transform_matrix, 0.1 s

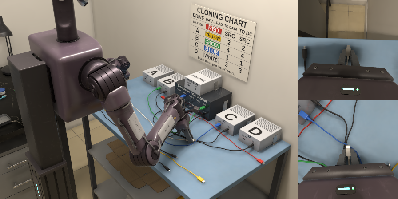R 508 -190 20, 28 -31 -91, -75 -67 0, 15. L 510 456 16, 2 43 -90, 100 -5 0, 15. Base. Camera -398 -1091 995, 51 69 -52, 80 -60 -1
right matrix: 0.605 -0.746 0.277 0.508 -0.678 -0.666 -0.312 -0.190 0.418 0.001 -0.909 0.020; gripper: 0.015
left matrix: 0.050 0.998 0.022 0.510 0.904 -0.055 0.425 0.456 0.426 -0.002 -0.905 0.016; gripper: 0.015
base: 0.000 0.000 0.000

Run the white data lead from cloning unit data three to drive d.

right matrix: 0.604 -0.737 0.303 0.508 -0.670 -0.675 -0.309 -0.187 0.432 -0.017 -0.902 0.026; gripper: 0.000
left matrix: 0.053 0.998 0.046 0.510 0.904 -0.068 0.423 0.453 0.425 0.019 -0.905 0.024; gripper: 0.000
